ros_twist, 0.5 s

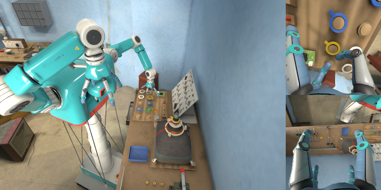R 365 -245 1418, 0 0 -100, 48 88 1, 126, tips 0 -73 123, 72 0 123, 0 72 123, -72 0 123. L 229 544 802, -1 0 -100, -24 -97 1, 18, tips 0 16 111, 96 0 109, 0 -16 111, -96 0 109. Base. Camera 706 -630 1806, -33 70 -63, 91 42 -1

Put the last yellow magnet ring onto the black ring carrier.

right_twist: {linear: {x: 0.000, y: 0.000, z: 0.000}, angular: {x: 0.00, y: 0.00, z: 0.00}}
right_gripper: {position: 0.126}
right_thumb: {thumb_x: 0.000, thumb_y: 0.000, thumb_z: 0.000}
right_index: {index_x: 0.000, index_y: 0.000, index_z: 0.000}
right_middle: {middle_x: 0.000, middle_y: 0.000, middle_z: 0.000}
right_ring: {ring_x: 0.000, ring_y: 0.000, ring_z: 0.000}
left_twist: {linear: {x: 0.000, y: 0.000, z: 0.000}, angular: {x: 0.00, y: 0.00, z: 0.00}}
left_gripper: {position: 0.126}
left_thumb: {thumb_x: 0.000, thumb_y: 0.110, thumb_z: 0.024}
left_index: {index_x: -0.047, index_y: 0.000, index_z: 0.030}
left_middle: {middle_x: 0.000, middle_y: -0.113, middle_z: 0.024}
left_ring: {ring_x: 0.044, ring_y: 0.000, ring_z: 0.028}
cmd_vel: {linear: {x: 0.000, y: 0.000}, angular: {z: 0.000}}
